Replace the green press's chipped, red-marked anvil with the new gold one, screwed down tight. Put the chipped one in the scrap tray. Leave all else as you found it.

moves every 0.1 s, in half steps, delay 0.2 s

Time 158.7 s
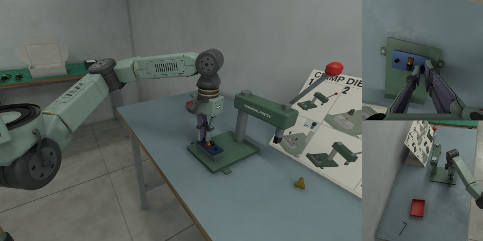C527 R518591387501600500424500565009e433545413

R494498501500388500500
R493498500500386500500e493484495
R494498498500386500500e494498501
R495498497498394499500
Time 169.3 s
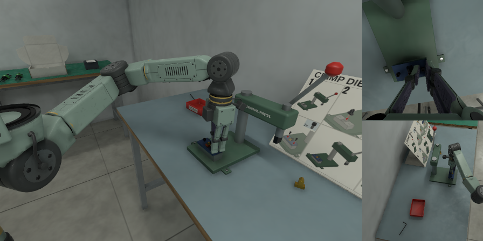C527 R525592373500600500521500402014e444547410

R500500500500614500500e500510503
R501500498500604500500e498492499
R501500498500564500500
R500500500500522500500
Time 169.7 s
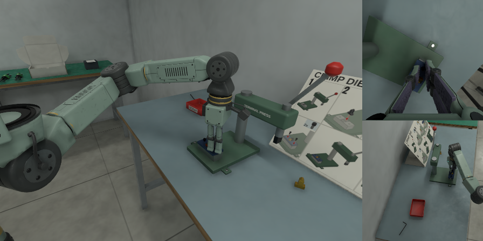C527 R525592373500600500441500420011e444548410

hold
hold
hold
hold
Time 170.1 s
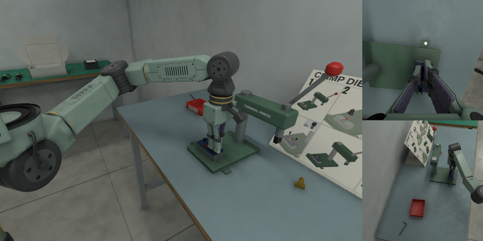C527 R525591373501600500420500440006e444547410

hold
hold
R498502499
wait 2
R498502499500454500500
R498502499500408500500
R498502499499390502500
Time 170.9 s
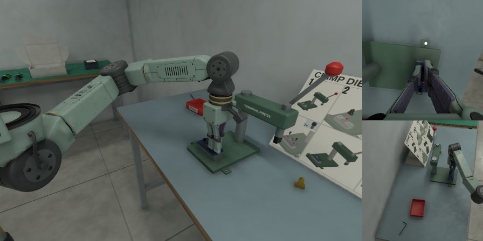C527 R525591373501600500420501439006e444547410

R498502499499386502500
R498502499499384502500
R498502499500386500500
R498502499500388500500e496494499
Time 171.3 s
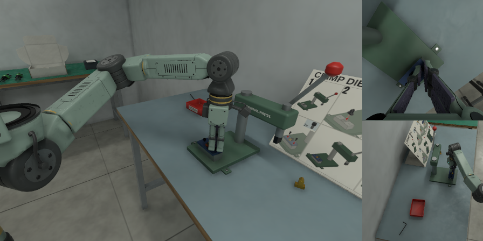C527 R525591373500600500482500402006e442541409

R498502499500386500500
R498502499498388499500e499502502
R498502499500386500500e498506503
R500502497499384502500e500500500
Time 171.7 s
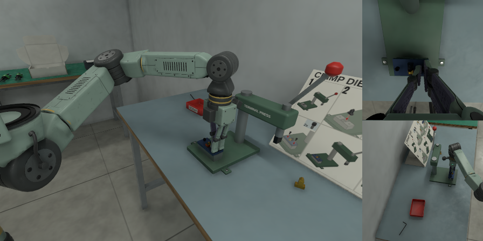C527 R524591373500600500561500421005e441537407

R500502497499386502500e502504501
R500502497500390500500
R500502497500404500508e496486495
R498502499500478500500
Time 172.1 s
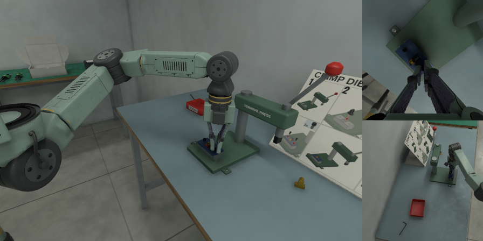C527 R524591372500600500600500493005e441537408

R500502500499564502500
R502504501500606500500
R502500501500614500500
R499498502500612500500
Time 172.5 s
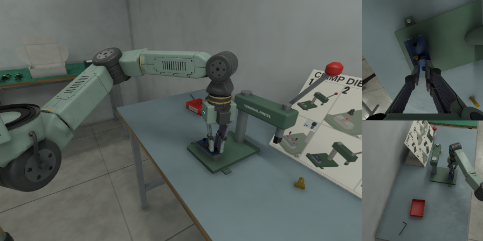C527 R524591372500600500599500511014e441537408

R502500501500614500500
R502502501500614500500
R502500501502614501500e511532505
R502500501502614501500e506514502
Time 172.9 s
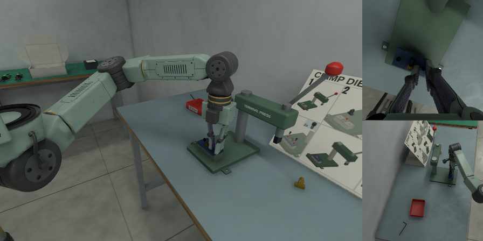C527 R524592372501600500574499433014e443544409

R502500501500612500500e501496498
R501500498500612500500
R501500498500614500492e502506501
R501500498500614500500
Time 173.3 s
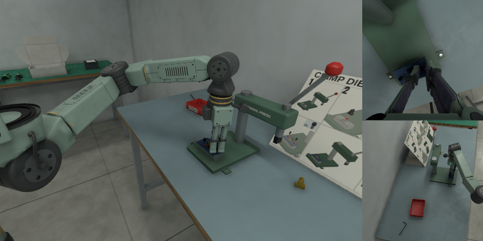C527 R525592373500600500501500400014e444547410

R500500500500598500500e494486498
R500500500500520500500
R498500499500436500500e490464493
R498500499500394500500
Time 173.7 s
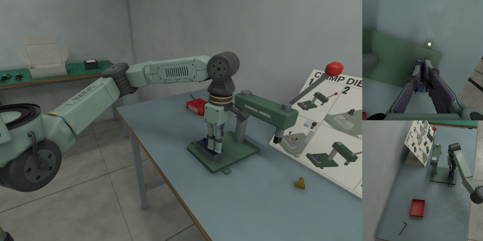C527 R525592373500600500428500430007e444547410

R497500500500386500500e492482497
R497500500500384500500
R498500499500386500500
R498500499500384500500e493476493
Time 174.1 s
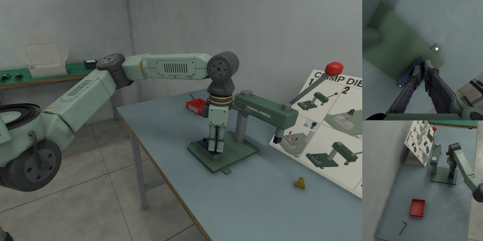C527 R525591373501600500482500402007e442541409

R498500499498390499500e495488497
R498500499498388499500e500506503
R498500499500388500500e502504501
R498500499499386502500e502504501
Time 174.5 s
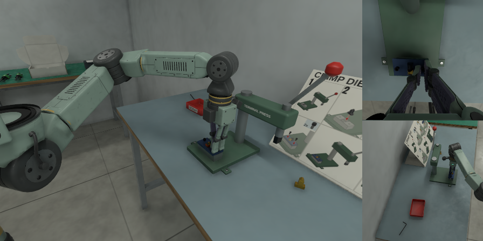C527 R525591373501600500562500421007e441537407

R498500499499388502500e502502501
R500500497500388500500
R500500497500394500500e500502500
R498500499500434500500e504518505
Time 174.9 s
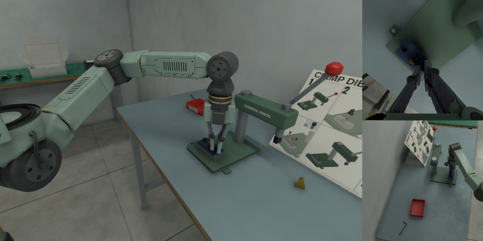C527 R524591372500600500600500492007e441538408

hold
R498500499500496500500
hold
hold
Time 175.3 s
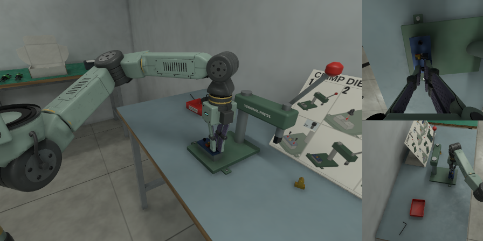C527 R524591372501600501591499542007e442538408

R498500499499548502507
R498500499499594502500
R500500500500614500500
R502502501500614500500
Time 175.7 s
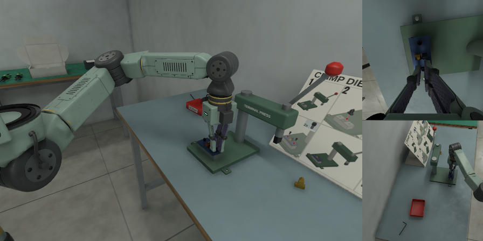C527 R524591372501600501595499532007e442539408

R500502503500614500500
R500500503500614500500e511534505
R500500500500614500500e506514502
R500502500502614501500e501496498
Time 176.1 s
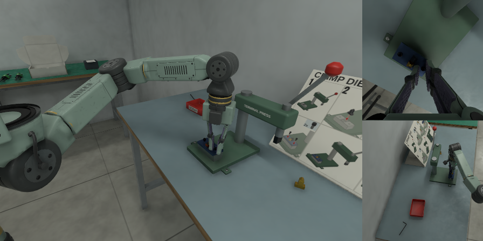C527 R524592372500600500587500450014e443545410

R500500500502614501500
R502500501500614500500e500500500
R503500500500614500500e498492499
R501498498500614500492
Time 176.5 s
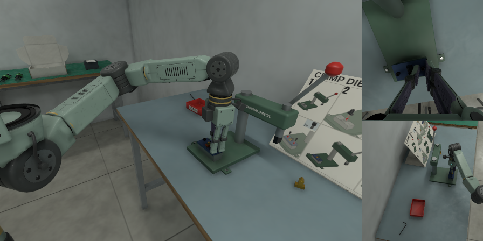C527 R524592372500600500521500402014e444548410

R501500498500614500500e500500500
R502502501500598500500e496490499
R500500500500518500500
R498498499500436500500
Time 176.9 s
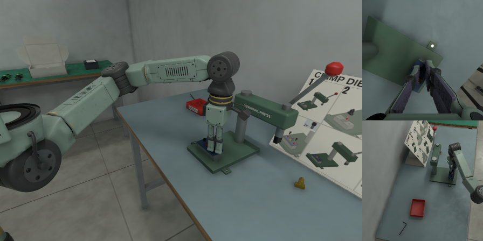C527 R525592372500600500441500419011e444547410

R497498500500396500500
R497498500500386500497e492484497
R497498500500384500500
R498498499500386500500
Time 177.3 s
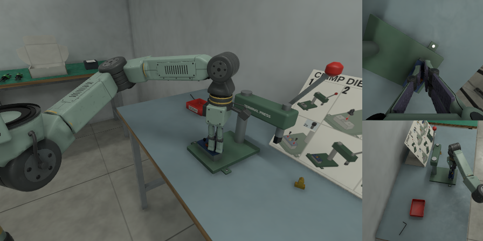C527 R525592373500600500461500408007e443543409

R498498499500384500500
R498498499498388499500e493482495
R498498499498388499500e496494499
R498498499500388500500e502504501
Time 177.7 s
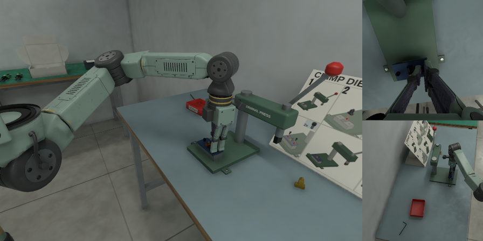C527 R525592373500600500544500410006e441537408

R498498499500386500500e501498498
R500498497500388500500e504506501
R500498497500388500500e503500500
R500498497499404502508
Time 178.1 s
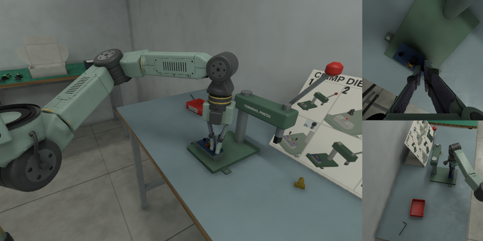C527 R524592373501600500596499472006e441537408

R498498499500478500500
R500498500500564500500
R502500501500604500500
R502502501500610500500
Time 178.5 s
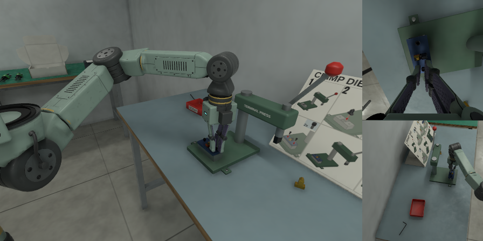C527 R524591372500600501596500527012e441536407

R499502502500614500500e507538510
R500500500500614500500
R502500501502614501500
R502500501502614501500
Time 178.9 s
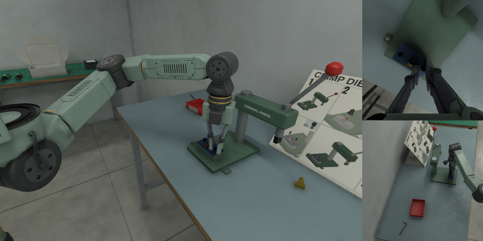C527 R524591372501600500587499450014e442543409

R502502501500610500500e500502500
R500500500500612500500
R500498500500614500500
R501500498500614500492e501494498
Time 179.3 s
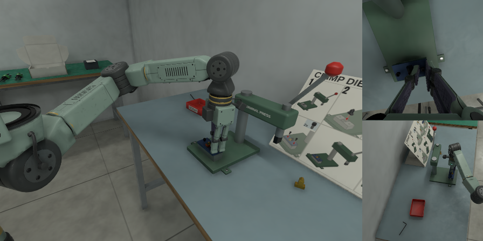C527 R525592373500600500521500402014e444547410

R501502498500614500500
R500500500500606500500
R500500500500568500500
hold
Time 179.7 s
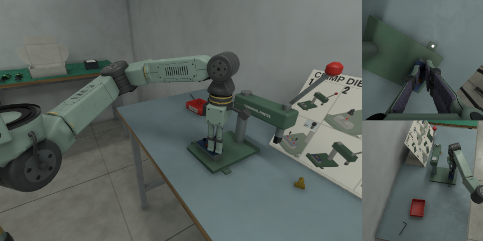C527 R525591372500600500442500419010e444547410

R498500499500504500500
R498500499500500500497
hold
hold
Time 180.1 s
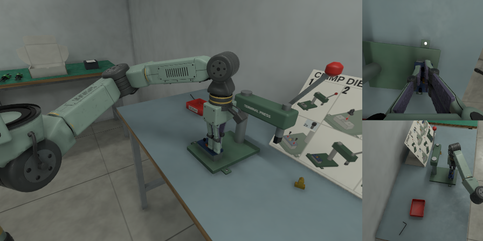C527 R525591373501600500420500440007e444549410

R498500499499452502500
R498500499499406502500
R498500499500386500500
R498500499500386500500
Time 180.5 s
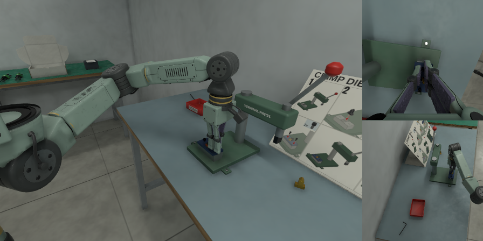C527 R525591373501600500428500431006e444548410

R498500499500386500500
R498500499500388500500
R498500499500386500500
R498500499498386499500e493482495
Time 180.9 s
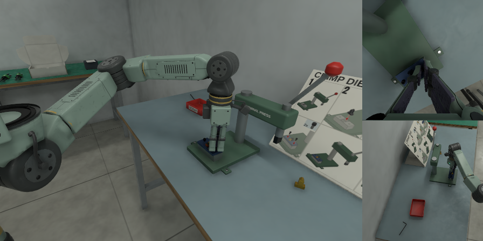C527 R525591373500600500503500400006e442542409

R498500499498386499500e498496499
R500500497497386500500e498496499
R500500497499388502500e502504501
R500500497500386500500
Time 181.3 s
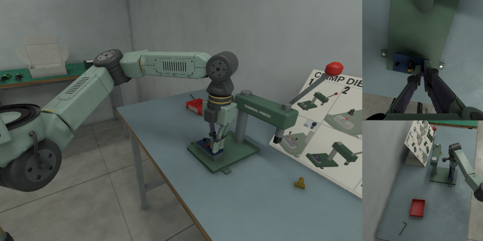C527 R524591373501600500577500436005e441538408

R500500497500386500500e502506501
R500500497500404500508e503510502
R500500500500482500500
R500502500500564500500
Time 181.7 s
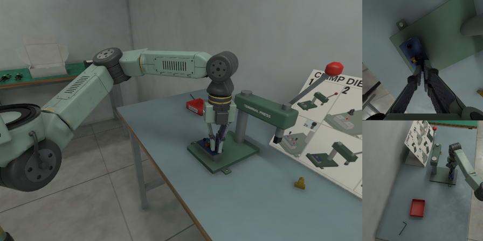C527 R524591372501600500599499514005e441537408

R500504500499604502500
R502500501500612500500
R502498501500612500500
R500500503500614500500e510534507
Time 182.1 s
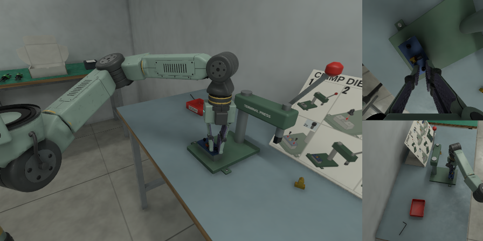C527 R524592372500600500599500489014e442542409

R500502503500612500500
R500502500500614500500e500498500
R501500498503614500500
R500498500503612500500
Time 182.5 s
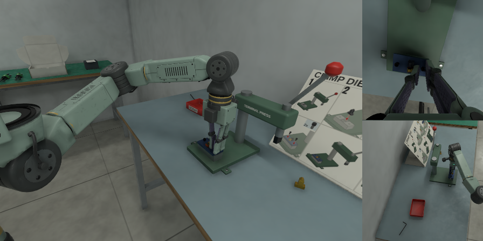C527 R524591373500600500559499419014e444548410

R502500501500612500500e500500500
R503500500500614500492
R500500500500612500500e503506500
R500502500500596500500e497488498
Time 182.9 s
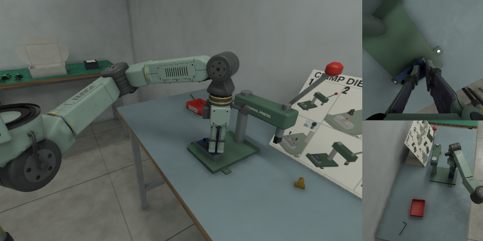C527 R525592373500600500479500402014e444547410

R500500500500520500500
R498500499500436500500e490466493
R498500499499396502500
R497500500500386500500e495482497
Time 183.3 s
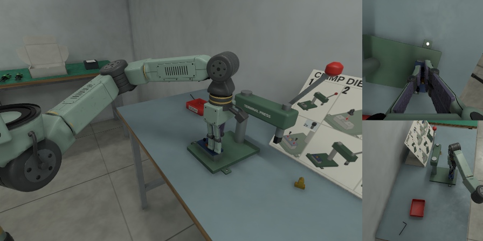C527 R525591373501600500431501428007e443545410

R498500499500384500500
R498500499500388500500
R498500499500386500500e493476493
R498500499500386500500e493484495
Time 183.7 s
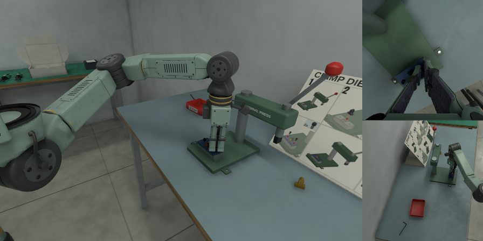C527 R525591373500600500503500400007e442540409

R498500499498386499500e499504502
R498500499500388500500e499504502
R498500499500386500500e502504501
R500500497500386500500e502502501
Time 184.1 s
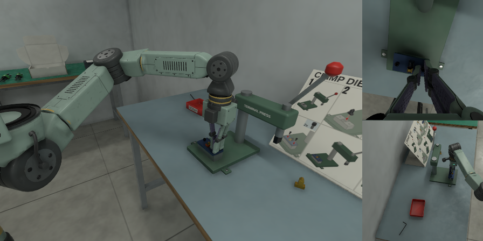C527 R524591373501600500576500435007e441537408

R500500497498388499500
R500500497498394499500e500502500
R498500499499434502500e505516503
R498500499499476502500
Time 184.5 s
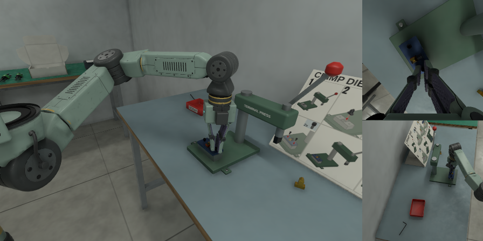C527 R524591372501600500599499514007e441536407

hold
hold
R498500499500548500507
R500500500500594500500
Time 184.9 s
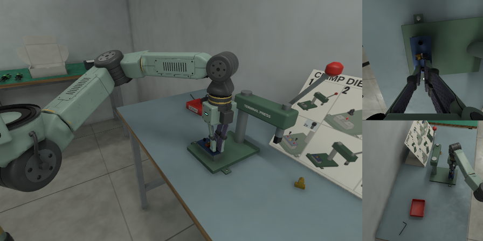C527 R524591372501600500591499542007e441538408

R500500500500612500500
R502500501502614501500
R500500503502614501500e510534507
R502500501500612500500
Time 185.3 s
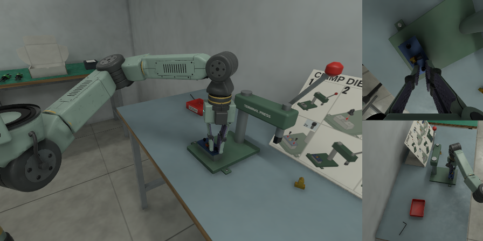C527 R524591372501600500599499490014e442542409

R502500501500614500500e503512502
R500500500502614501500e498494499
R500500500502614501500
R502500501500612500500e500500500
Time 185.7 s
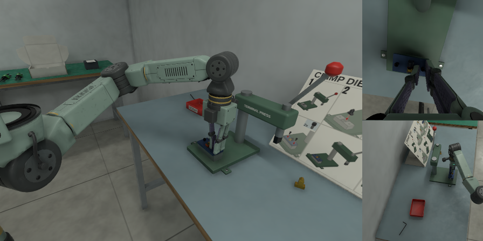C527 R525591373501600500559500419014e444548410

R503500500500612500500e498492499
R500500500500612500493
R500500500500614500500e500500500
R500502500500598500500e497488498
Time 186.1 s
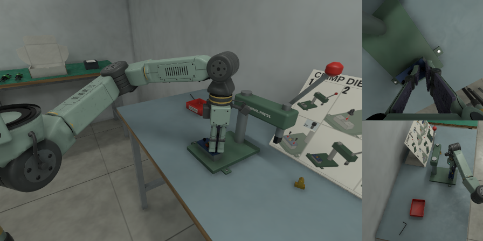C527 R525591373500600500480500402014e444547410

R501500498500520500500
R498500499500438500500
R497500500500394500497
R497498500500384500500e495484497
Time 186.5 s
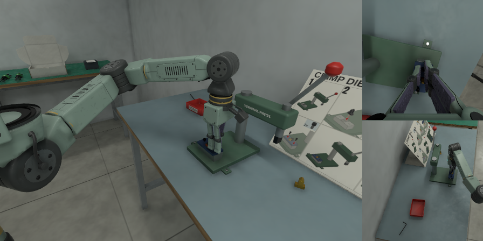C527 R525592373500600500430500428007e444545410

R498498499500384500500
R498498499500386500500
R498498499498386499500
R498498499498388499500e493482495
